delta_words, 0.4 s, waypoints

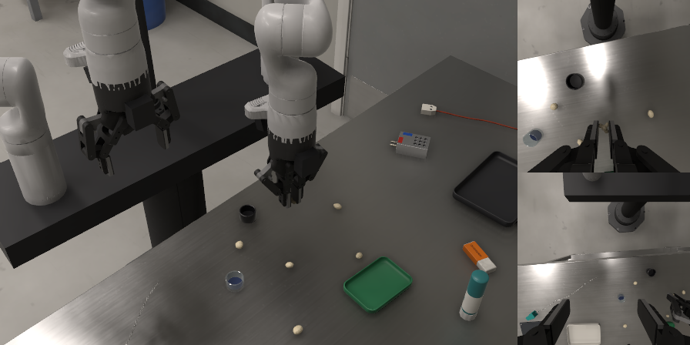R -193 619 710, 0 100 0, 79 0 62, 85. L 37 770 776, 0 100 0, 85 0 52, 14. Camera 855, -2 68 73, 100 2 0

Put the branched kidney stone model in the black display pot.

R right 0 open 1 L left 63 away 19 ccw 1 close 5
